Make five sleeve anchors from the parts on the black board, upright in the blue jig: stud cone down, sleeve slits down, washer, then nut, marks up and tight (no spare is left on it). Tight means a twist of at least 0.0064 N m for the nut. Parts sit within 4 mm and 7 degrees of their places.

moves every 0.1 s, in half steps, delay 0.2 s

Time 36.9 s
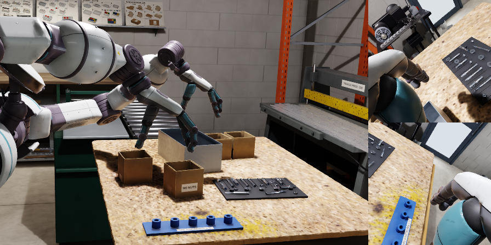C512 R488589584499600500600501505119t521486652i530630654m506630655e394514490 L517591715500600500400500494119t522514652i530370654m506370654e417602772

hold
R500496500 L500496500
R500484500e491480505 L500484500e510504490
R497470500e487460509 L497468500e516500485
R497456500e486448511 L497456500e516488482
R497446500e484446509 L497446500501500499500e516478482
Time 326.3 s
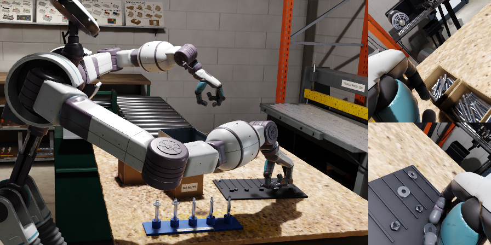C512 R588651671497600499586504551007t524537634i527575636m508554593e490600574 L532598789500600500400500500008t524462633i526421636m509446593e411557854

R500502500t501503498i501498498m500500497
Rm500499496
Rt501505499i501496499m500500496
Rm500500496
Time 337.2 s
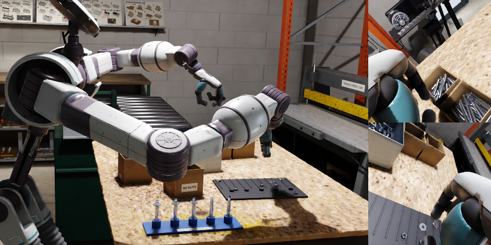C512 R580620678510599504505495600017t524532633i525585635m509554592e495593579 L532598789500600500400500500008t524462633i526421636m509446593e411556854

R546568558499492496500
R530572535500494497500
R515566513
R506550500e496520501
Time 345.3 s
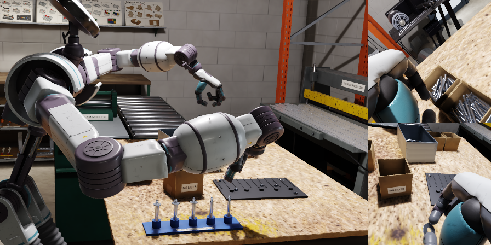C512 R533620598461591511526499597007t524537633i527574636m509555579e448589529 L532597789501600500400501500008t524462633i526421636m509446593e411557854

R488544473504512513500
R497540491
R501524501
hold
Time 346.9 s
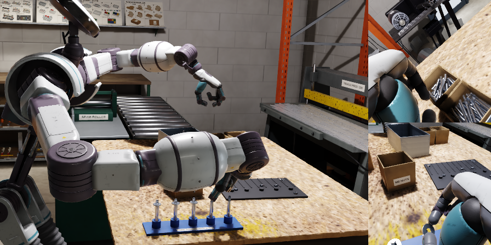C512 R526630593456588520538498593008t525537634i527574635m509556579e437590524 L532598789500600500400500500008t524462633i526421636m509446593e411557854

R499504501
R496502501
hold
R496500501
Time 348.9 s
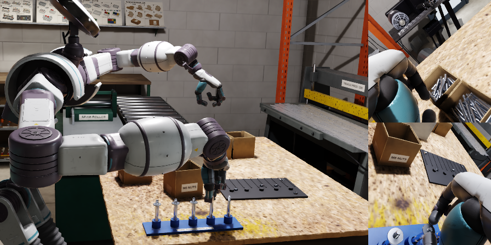C512 R525633593502600503536497593008t524537634i527574636m509556579e419580515 L532598789500600500400500500008t524462633i526421636m509446593e411557854

R499502501
hold
hold
Rt501505498i501496498
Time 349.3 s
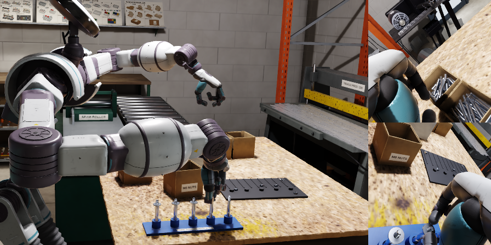C512 R525633593502600503536497593008t524537634i527574636m509556579e419580515 L532598789500600500400500500008t524462633i526421636m509446593e411557854

Rt500502499i500498499
Rt500499500i500501500
hold
Rt500499500
Rt500497500i499505500m500499505
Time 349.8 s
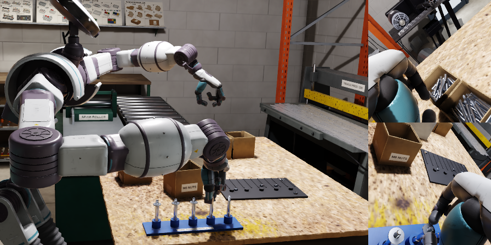C512 R525633593502600503536497593008t524537634i527575636m509556579e419580515 L532598789500600500400500500008t524462633i526421636m509446593e411557854

Rt500496500i499507500m500498509
Rt500498500m500498509
Rm500500507
Rt500501500m500501505
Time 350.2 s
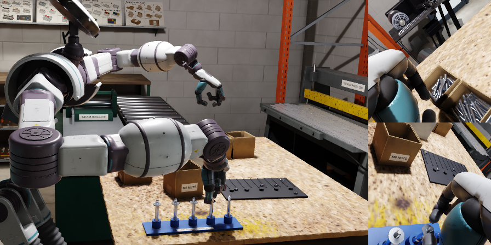C512 R525633593502600503536497593013t524534634i526580636m509554586e419580515 L532598789500600500400500500008t524462633i526421636m509446593e411557854

R500498500m500501504
R500496500
R500490500
R500472500
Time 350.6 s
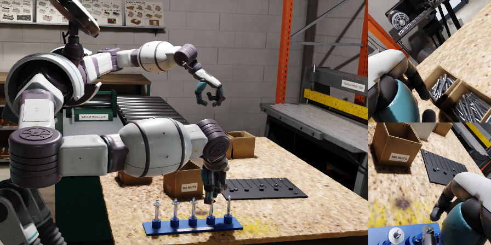C512 R525633593502600503536497593014t524534634i526582636m509554592e419580515 L532598789500600500400500500008t524462633i526421636m509446593e411557854

R501452501
R516440520499500501500
R537442548498498507500
R557460575498498507500e602536541
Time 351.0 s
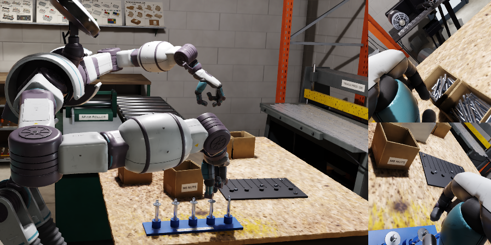C512 R525626593502600503536497593014t524534634i526582636m509555593e421580516 L532597789500600500400500500008t524462633i526421636m509446593e411557854

R571482596498500507500e616538553
R576496604498500504500e618540565
R576502604498498504500e615536570
R573498601
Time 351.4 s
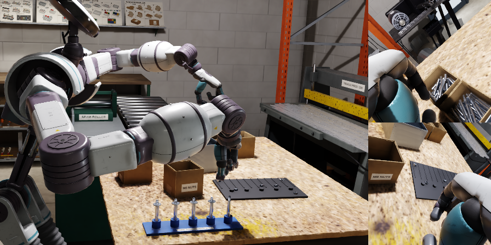C512 R538619610497600502535500594014t524534634i526582636m509555593e445588527 L532598789500600500400500500008t524462633i526421636m509446593e411557854

R572500603500500503500
R573498604500500503500
R575500603499500501500
R575502603499500501500e588500591
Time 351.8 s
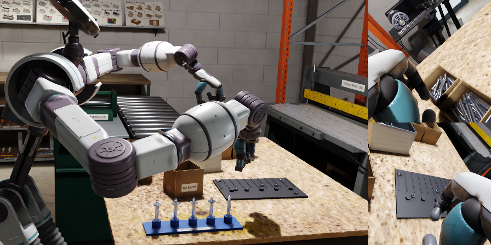C512 R553619632493600501534501594014t524534634i526582636m509555593e467593544 L532597789500600500400500500008t524462633i526421636m509446593e411557854

R575502603499500501500e583494595
R575500603499500501500e579492599
R573502601499500501500e573492604
R573500601500500503500e569486608
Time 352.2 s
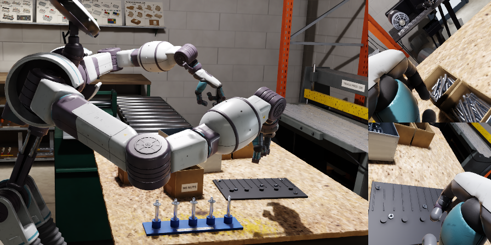C512 R569619653490600500534503594014t524534634i526582636m509555593e486592564 L532597789500600500400500500008t524462633i526421636m509446593e411557854

R575500603e563480614
R575506603499500501500e558478621
R573510601499498501500e553476626
R569530594499498501500e541482626
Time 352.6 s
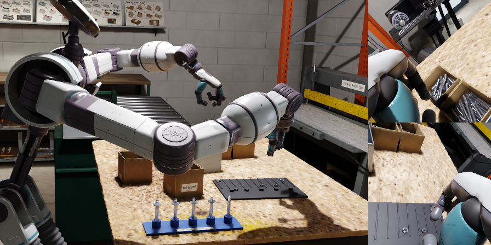C512 R585619675487599500533505594014t524534634i526582636m509555593e500588589 L532598789500600500400500500008t524462633i526421636m509446593e411557854

R562550584499500501500
R548568562499500501500
R530576538
R515568516
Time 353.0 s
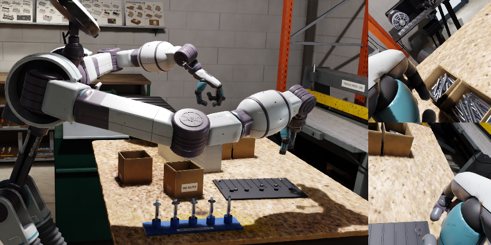C512 R599626694483599499532507594014t524534634i526582636m509555593e507585616 L532597790500600500400500500008t524462633i526421636m509446593e411557854

R507552502
R503532497
hold
R500502500500500500500
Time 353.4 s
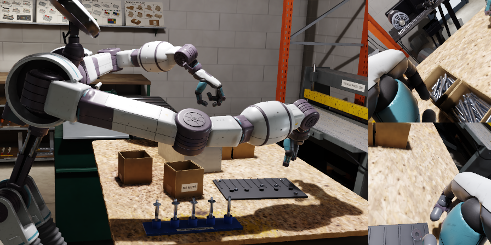C512 R602638697483599498532507594014t524534634i526582636m509555593e507589621 L532597789500600500400500500008t524462633i526421636m509446593e411557854

R500500500
hold
R500502500t500499500i500501500
R497510503t500497500i500503500
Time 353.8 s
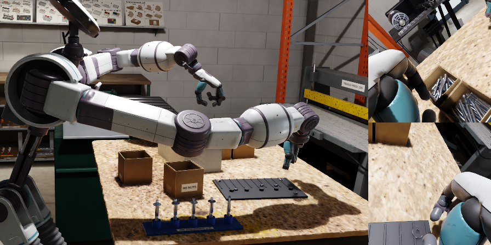C512 R602639698483599498532507594014t524534634i526582636m509555593e507589621 L532598790500600500400500500008t524462633i526421636m509446593e411557854

R493520507
R491532511
R493536512
R494538508
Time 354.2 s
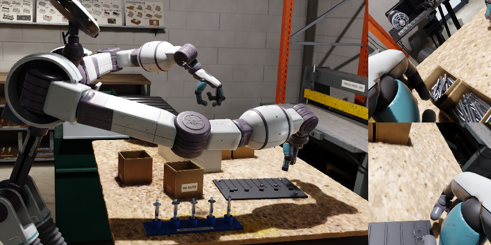C512 R601642698483599498532507594017t524532634i526585636m509555593e506592621 L532598789500600500400500500008t524462633i526421636m509446593e411557854

R496534504e497512500
R499524501e497506500
R500514500e499504501
R500510500e499504501
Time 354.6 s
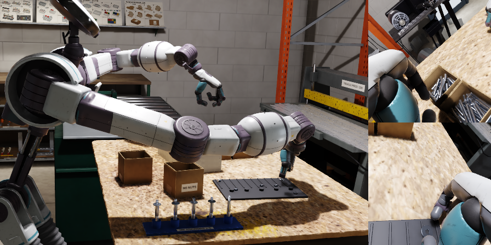C512 R599650700483599498532507594018t524532634i526585636m509555593e506595622 L532598789500600500400500500008t524462633i526421636m509446593e411557854

R499508501
hold
hold
hold
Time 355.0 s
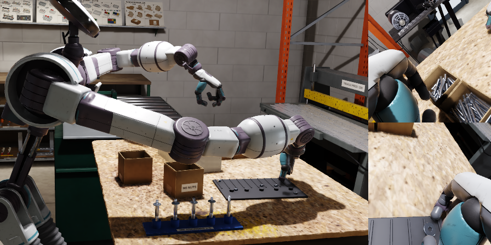C512 R599651700483599498532507594018t524532634i526585636m509555593e506595622 L532598789500600500400500500008t524462633i526421636m509446593e411557854

R500502500
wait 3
R500502500
hold
hold
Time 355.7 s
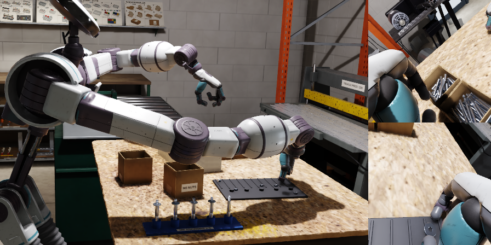C512 R599652700483599498532507594018t524532634i526585636m509555593e506595622 L532598789500600500400500500008t524462633i526421636m509446593e411557854

R500502500501500501500t500502500i500498500
Rt500505500i500495500
R500504500i500495500
Ri500495500
R500502500i501495500
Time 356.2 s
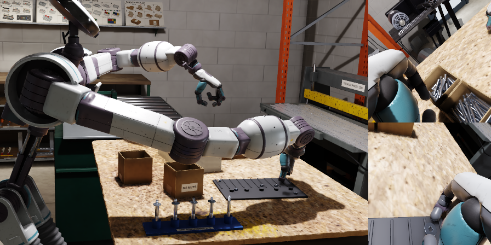C512 R599652700483599499532507595012t524535633i526581636m509555593e506595622 L532598789500600500400500500008t524462633i526421636m509446593e411557854

Rt500501500i501495500
Rt500502500i501495500
Rt500503500i500495500
Rt500499500i500499499
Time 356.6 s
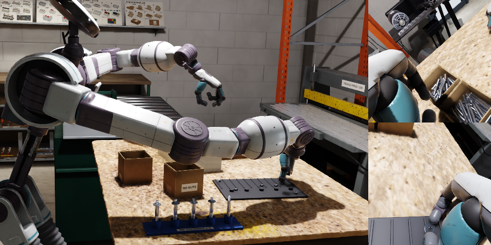C512 R599652700483599499532507595007t524537633i527575636m509555593e506596622 L532598789500600500400500500008t524462633i526421636m509446593e411557854

R500504500t500501499i500497498m500500498
Rt501503498i501496497m500499496
hold
Rt501504499i501495498m500500496
